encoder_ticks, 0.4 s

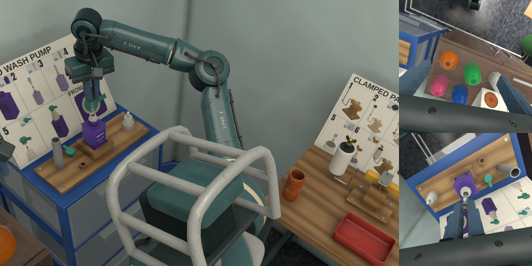R joints 137 39 -120 72 -58 103 -129, 497 -297 209, 1 0 -100, 41 91 1, 9. L joints 159 16 -129 71 -28 105 -140, 397 125 326, 0 0 -100, 0 100 0, 110. Torso joints 267. Base. Camera -113 385 960, 29 -67 -69, -87 -48 11
3605,2496,681,2864,1389,3217,579,9,3852,2231,580,2856,1735,3245,452,110,267,0,0,2048

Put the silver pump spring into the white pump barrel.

3594,2514,679,2904,1379,3191,597,8,3852,2231,580,2856,1735,3245,452,110,267,0,0,2048
